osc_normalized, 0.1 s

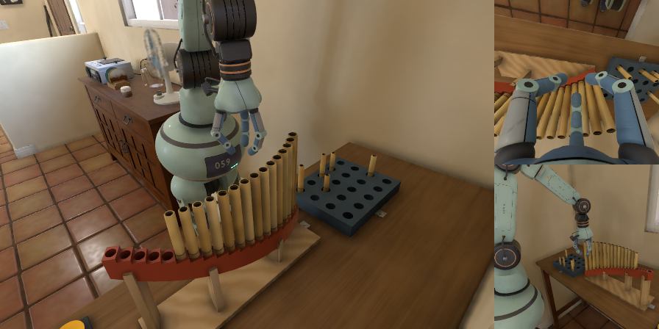R 338 -112 237, 1 0 -100, 30 95 0, 33, tips 0 -25 146, 21 12 146, -22 12 146. Base. Camera 780 -421 520, -69 50 -52, 62 79 -7

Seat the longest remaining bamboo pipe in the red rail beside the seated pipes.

[-0.042, 0.134, -0.051, -0.005, 0.007, -0.015, 0.53, 0.000, 0.000, 0.000, 0.000, 0.000, 0.000, 0.000, 0.000, 0.000, 0.000, 0.000, 0.000]
